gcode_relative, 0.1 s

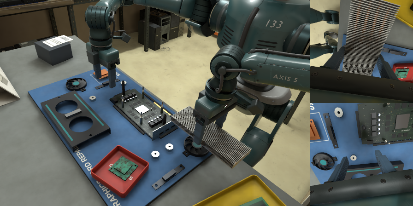R 472 -294 104, 0 1 -100, -4 100 1, 66. L 414 92 105, 0 0 -100, 100 -7 0, 75. Base. Camera 833 283 544, -57 -53 -63, -71 70 5

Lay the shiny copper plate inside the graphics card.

T1 G91 G1 X-11.3 Y-22.4 Z-3.3 A-0.1 B0.1 C-1.0 S66.2
T2 G91 G1 X0.0 Y0.0 Z0.0 A0.0 B0.0 C0.0 S65.5
